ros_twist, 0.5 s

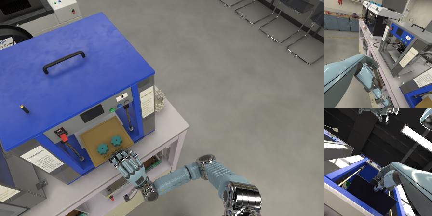R 471 -280 39, 78 -60 17, -9 16 98, 0, tips 16 83 125, 25 100 128, 6 99 127, -11 98 123, -28 98 106. L 474 61 264, 15 -78 -61, -81 -45 38, 108, tips 16 -23 126, 25 -155 127, 7 -155 127, -11 -156 122, -28 -156 103. Camera 271 -53 840, 7 -51 -86, -99 -17 2

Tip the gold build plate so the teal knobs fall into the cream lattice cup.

right_twist: {linear: {x: -0.080, y: 0.079, z: 0.017}, angular: {x: -0.31, y: -0.21, z: 0.04}}
right_gripper: {position: 0.000}
right_thumb: {thumb_x: -0.001, thumb_y: -0.002, thumb_z: 0.000}
right_index: {index_x: 0.000, index_y: 0.000, index_z: -0.002}
right_middle: {middle_x: 0.000, middle_y: 0.000, middle_z: 0.000}
right_ring: {ring_x: 0.000, ring_y: -0.003, ring_z: -0.002}
right_little: {little_x: 0.000, little_y: 0.000, little_z: 0.000}
left_twist: {linear: {x: 0.000, y: 0.000, z: 0.000}, angular: {x: 0.00, y: 0.00, z: 0.00}}
left_gripper: {position: 0.108}
left_thumb: {thumb_x: 0.000, thumb_y: 0.000, thumb_z: 0.000}
left_index: {index_x: 0.000, index_y: 0.000, index_z: 0.000}
left_middle: {middle_x: 0.000, middle_y: 0.000, middle_z: 0.000}
left_ring: {ring_x: 0.000, ring_y: 0.000, ring_z: 0.000}
left_little: {little_x: 0.000, little_y: 0.000, little_z: 0.000}
